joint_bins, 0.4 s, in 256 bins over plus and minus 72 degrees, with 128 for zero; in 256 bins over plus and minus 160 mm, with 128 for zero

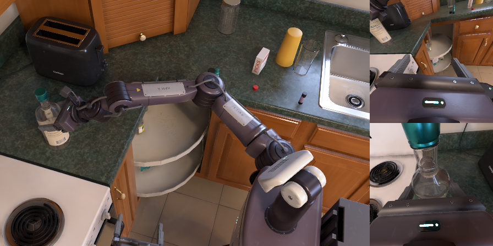R joints 103 33 -91 70 -45 -24 -66, 802 -178 528, 87 5 -48, 6 -100 1, 80. L joints 26 71 -23 136 -37 14 -122, 409 46 462, 26 -91 -31, -94 -17 -29, 110. Torso joints 601. Camera 237 407 1494, 12 -59 -80, -96 -28 6

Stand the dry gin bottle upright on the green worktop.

128 128 128 127 128 128 128 254 128 128 128 128 128 128 128 255 128
